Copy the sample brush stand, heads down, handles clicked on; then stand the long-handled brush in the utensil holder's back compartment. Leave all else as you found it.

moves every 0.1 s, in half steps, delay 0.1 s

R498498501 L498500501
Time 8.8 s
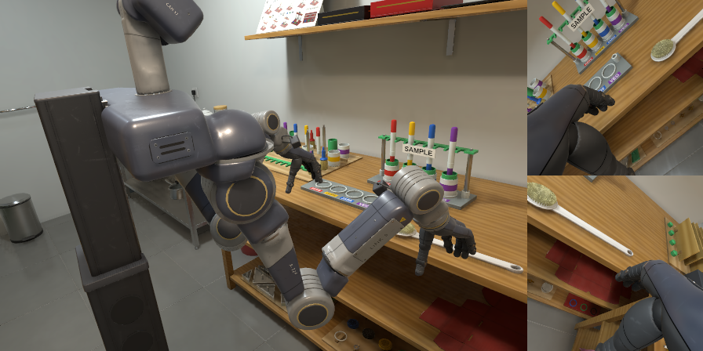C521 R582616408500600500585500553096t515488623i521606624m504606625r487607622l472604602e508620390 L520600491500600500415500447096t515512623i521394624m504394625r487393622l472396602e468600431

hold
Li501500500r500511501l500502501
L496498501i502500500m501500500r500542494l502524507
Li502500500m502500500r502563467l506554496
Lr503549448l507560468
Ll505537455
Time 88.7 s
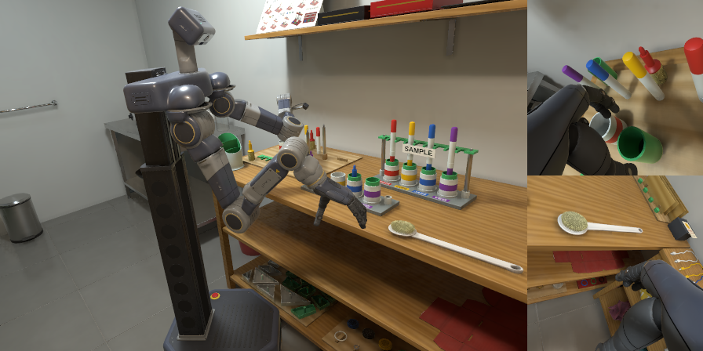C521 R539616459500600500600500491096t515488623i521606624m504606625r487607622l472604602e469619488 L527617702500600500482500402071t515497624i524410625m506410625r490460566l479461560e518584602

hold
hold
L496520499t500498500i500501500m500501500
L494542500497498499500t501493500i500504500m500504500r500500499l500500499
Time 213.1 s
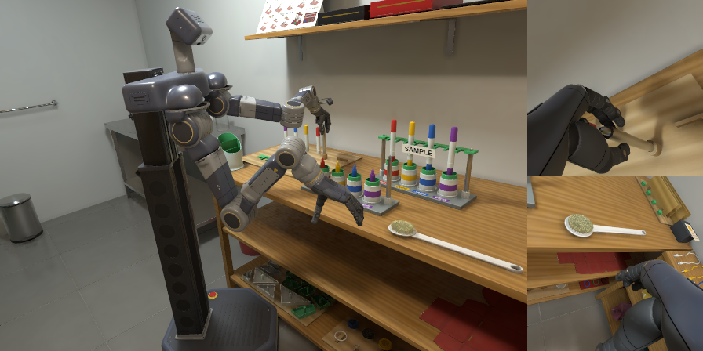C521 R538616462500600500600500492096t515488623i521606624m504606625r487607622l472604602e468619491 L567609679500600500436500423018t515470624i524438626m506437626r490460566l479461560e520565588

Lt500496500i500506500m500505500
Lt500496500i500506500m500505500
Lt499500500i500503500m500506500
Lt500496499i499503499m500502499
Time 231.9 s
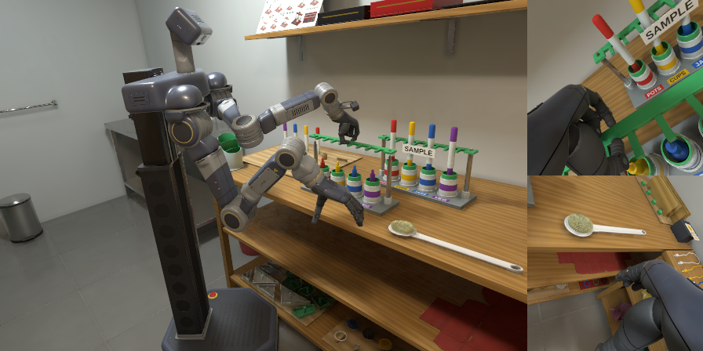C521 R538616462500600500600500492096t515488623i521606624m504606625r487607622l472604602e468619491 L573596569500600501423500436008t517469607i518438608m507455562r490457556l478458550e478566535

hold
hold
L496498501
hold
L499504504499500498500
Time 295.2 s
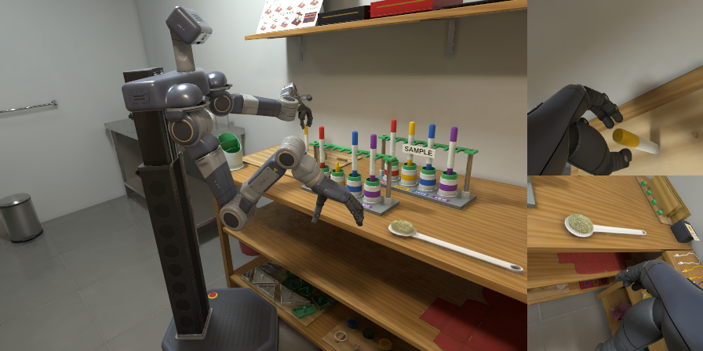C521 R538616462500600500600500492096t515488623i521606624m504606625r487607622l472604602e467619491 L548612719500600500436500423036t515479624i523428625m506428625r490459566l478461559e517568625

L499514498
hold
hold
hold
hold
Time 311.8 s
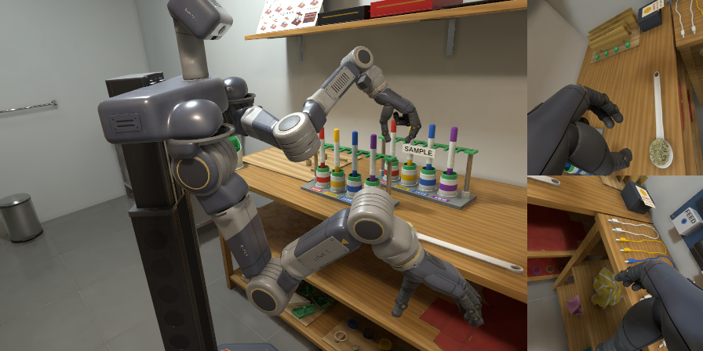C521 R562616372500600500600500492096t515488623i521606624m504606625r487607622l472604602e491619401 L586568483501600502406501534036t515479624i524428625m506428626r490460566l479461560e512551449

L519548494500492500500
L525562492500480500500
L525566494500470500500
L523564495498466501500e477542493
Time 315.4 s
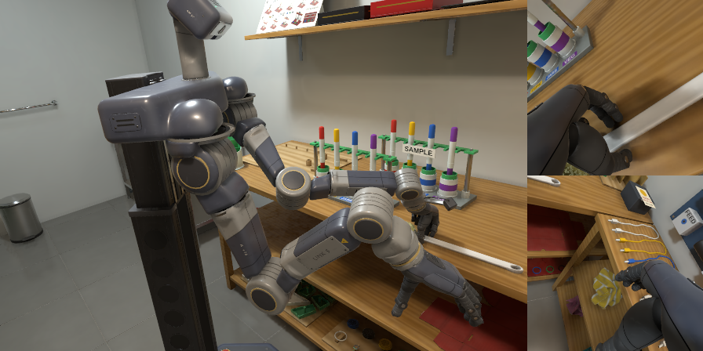C521 R562616372500600500600500492096t515488623i521606624m504606625r487607622l472604602e491619402 L608645476500600501426500433037t515479624i524427625m506427626r490460566l479461560e509589461

Lt500488500i500512500m500513500
Li500506500m500503500
Lt500495498i500501499m500503498
Lt501488496i499504498m500505497r500500498l500499498
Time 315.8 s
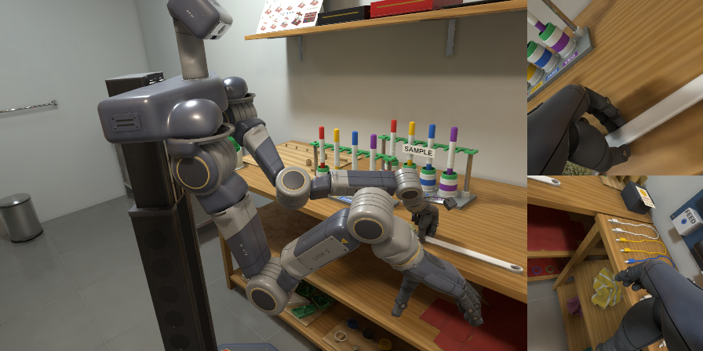C521 R562616372500600500600500492096t515488623i521606624m504606625r487607622l472604602e491619402 L608645476500600501426501433022t515473625i524436626m506436627r490460566l479461560e509589461

Lt502482494i498508497m500509496r500500497l501500497
Lr500500497l501499497
L499490503t501482494i499509497m499510496r500500497l501499497
L499474503t501482495r500500497
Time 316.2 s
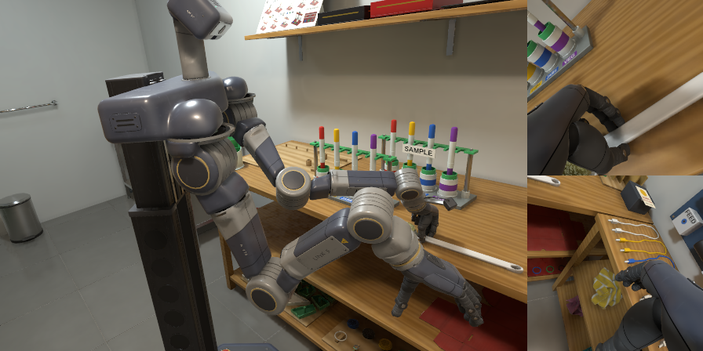C521 R562616372500600500600500492096t515488623i521606624m504606625r487607622l472604602e491619402 L608645476500600501426500433021t515472624i523436625m507436626r490460563l479460557e509589461

L491460511r500500497l500500498e495486485
L476454529
L461454548501500502500r500499497l500500498
L451456562503500503500
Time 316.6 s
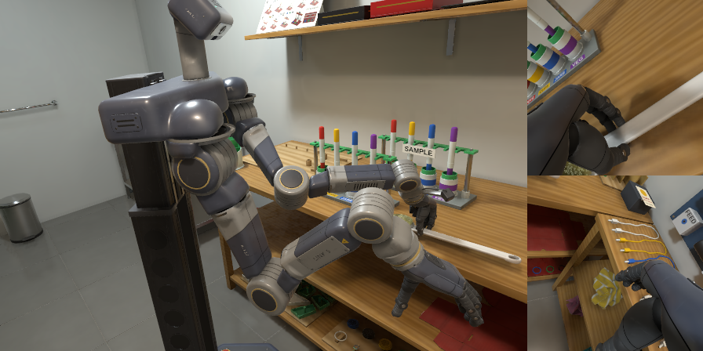C521 R562616372500600500600500492096t515488623i521606624m504606625r487607622l472604602e491619401 L605636480500600501426500433021t515472624i524436625m506436626r490460560l479460554e505588457

L444458573506500504500
L437458579508500506500i499508498r500499498l500499498e475502489
L435458580509498508500
L435456580511498509500
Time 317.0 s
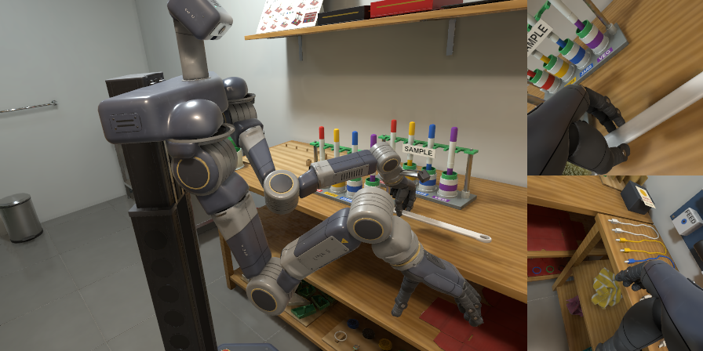C521 R562616372500600500600500492096t515488623i521606624m504606625r487607622l472604602e491619401 L593627496497600505426501433021t515472624i524436625m506436626r490459557l478459552e499589455

L435458580514498512500r499499499l500499499
L437458579515498514500
L437458579516498516500e506498500
L437458579518498515500e509496501
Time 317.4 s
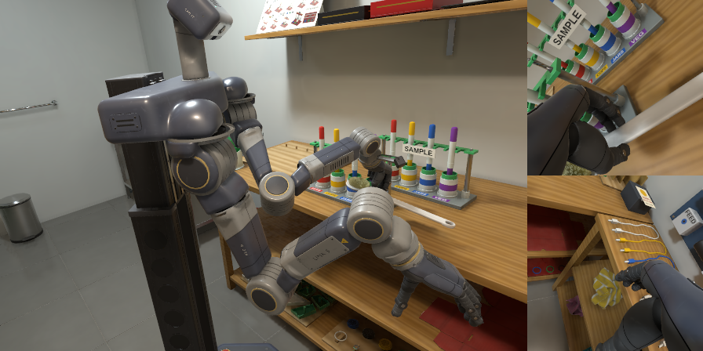C521 R562616372500600500600500492096t515488623i521606624m504606625r487607622l472604602e491619401 L579618514488598515427501432021t515472624i524436625m506436626r490458556l478458551e498590455

L437460579518498515500e510502505
L435460580518498517500e514504510
L436458582518498517500e516504512
L437458579518498515500e519504513
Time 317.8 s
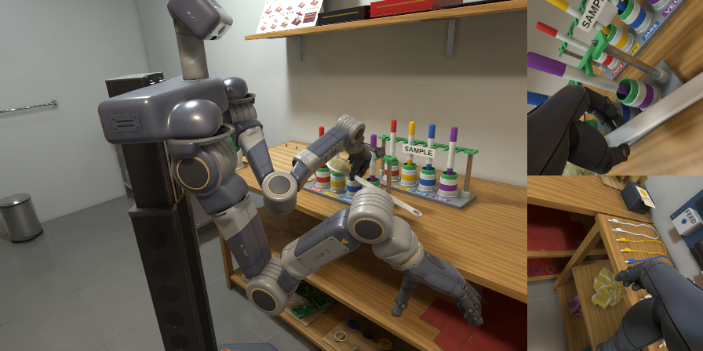C521 R562616372500600500600500492096t515488623i521606624m504606625r487607622l472604602e491619401 L565609532476593528428502431021t515472624i524436625m506436626r490458556l478458551e501590457

L437460579518498515500e522506516
L437460579518498517500e524506517
L435460580518498517500e526506521
L437460579518500515500e526506523
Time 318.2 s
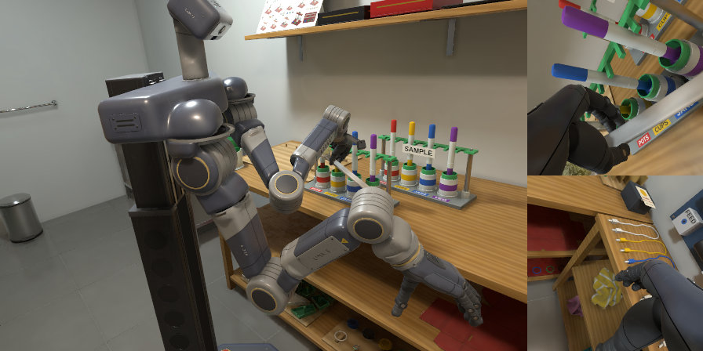C521 R562616373500600500600500492096t515488623i521606624m504606625r487607622l472604602e491619401 L551600550465585539428503430021t515472624i524436625m506436626r490458556l478458551e506591461

L438460581519500515500e529506526
L435460580518498517500e535506529
L435460580518498517500e536504535
L437462579518498515500e538504538
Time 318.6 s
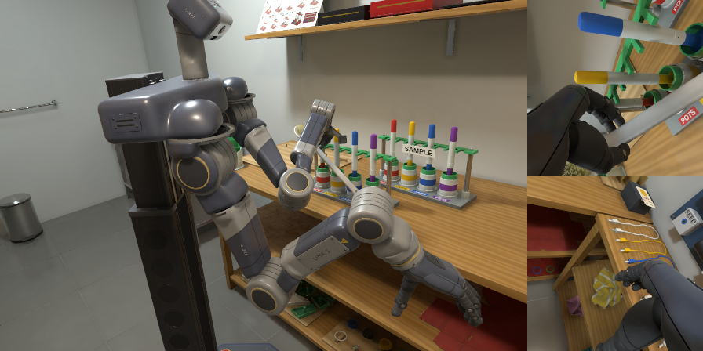C521 R562616373500600500600500492096t515488623i521606624m504606625r487607622l472604602e491619401 L537591568454574550429503430021t515472624i524436625m506436626r490458556l478458551e514592467

L437462579518498515500e539504544
L435460580518498517500e539502548
L435460580518498517500e539502555
L435462580518500517500e539502561
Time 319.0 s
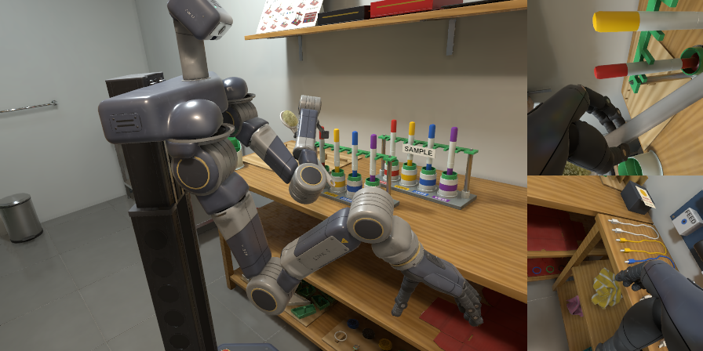C521 R562616373500600500600500492096t515488623i521606624m504606625r487607622l472604602e491619401 L523582586445560558429504429021t515472624i524436625m506436626r490458556l478458551e523592478

L435462580518500515500
L435460580518498515500
L435460580518498517500
L435462580518500517500
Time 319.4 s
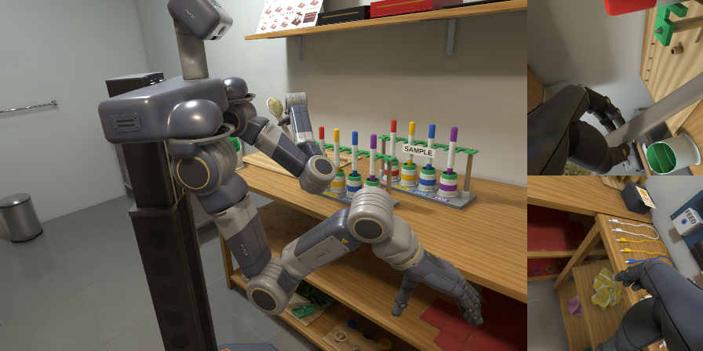C521 R562616373500600500600500492096t515488623i521606624m504606625r487607622l472604602e491619401 L509573604438545564430505429021t515472624i524436625m506436626r490458556l478458551e531592495

L435462580518500517500
L435462580518498517500
L433462578518498517500e495506594
L435462578518500517500e488506592
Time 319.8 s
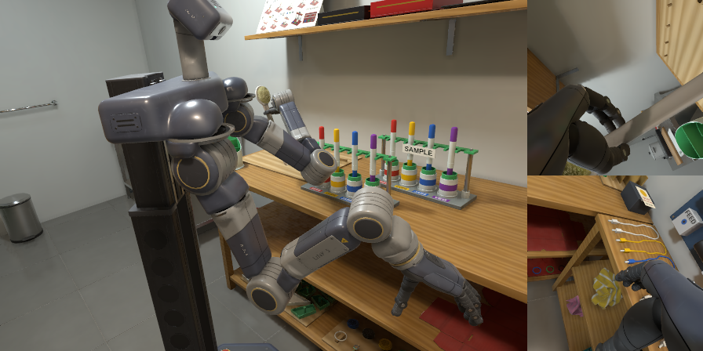C521 R562616373500600500600500492096t515488623i521606624m504606625r487607622l472604602e491619401 L495564622432528568430505428021t515472624i524436625m506436626r490458556l478458551e533594516

L435462580516500518500
L435462580516498518500
L433462580518498515500
L435462578518500515500
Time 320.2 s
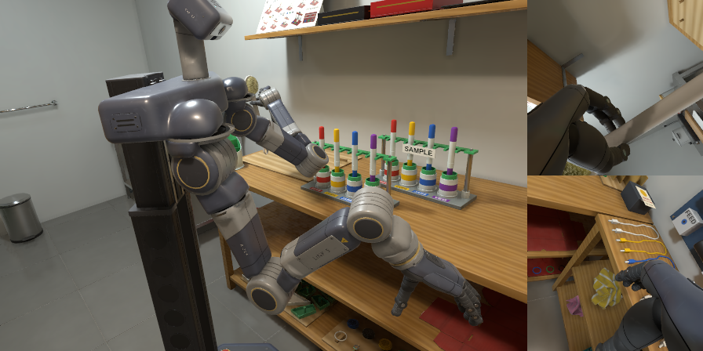C521 R562616373500600500600500492096t515488623i521606624m504606625r487607622l472604602e491619401 L481555640429510569431505428021t515472624i524436625m506436626r490458556l478458551e527595537

L435462578516500516500
L435462580513500515500e448492580
L435460580513500513500e447484578
L435458580512500511500e443480577
